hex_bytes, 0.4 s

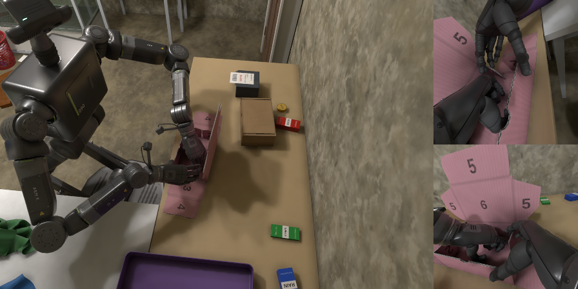R -109 986 612, 25 69 68, 96 -8 -28, 96, tips 17 -11 123, 22 99 126, 11 101 125, -14 99 121, -28 96 106. L -89 1054 667, 1 100 -1, -46 1 89, 17, tips 17 -24 106, 17 -70 108, 6 -44 74, -10 -41 66, -21 -39 60. Base. Camera 1053, 1 81 59, 100 -1 0

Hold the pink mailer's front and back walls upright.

7F97C87FE8197F77FA277800800800800800800800800800800800800800800800800800800800800800C638008008007FF80E805800800800800800800800800800800800800
